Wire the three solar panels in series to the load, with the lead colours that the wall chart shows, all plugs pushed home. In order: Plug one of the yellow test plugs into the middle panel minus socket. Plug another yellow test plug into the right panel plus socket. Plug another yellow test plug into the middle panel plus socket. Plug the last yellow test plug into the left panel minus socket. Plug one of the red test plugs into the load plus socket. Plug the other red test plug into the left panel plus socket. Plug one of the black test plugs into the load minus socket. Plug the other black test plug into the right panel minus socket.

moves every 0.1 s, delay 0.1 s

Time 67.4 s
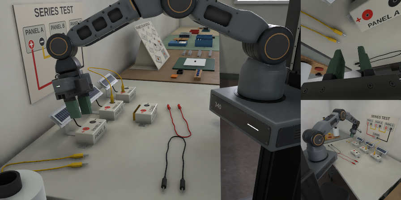C521 R449580421521597484544505590030e517505442

R490539476506464506500
R494540483504476504500
R497534491502489502500
R499519497500497501500
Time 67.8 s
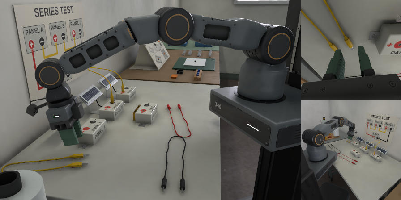C521 R446595412518598500502500600030e514521434

R499507499
hold
hold
R501507500500498500500
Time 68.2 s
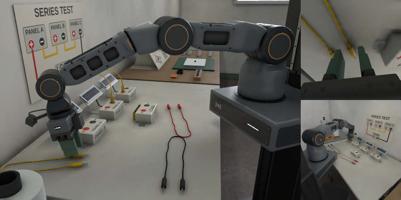C521 R446598411517599500501500600030e514522434

R503514499500497500500
R502517499
R501513500500499500500
hold
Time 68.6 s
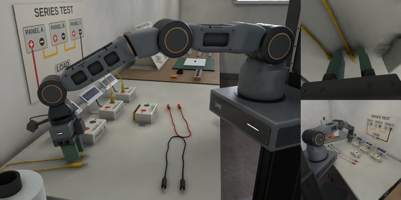C521 R446603411517599500498500600030e514526434

hold
R500504500
R500504500500500499470
hold
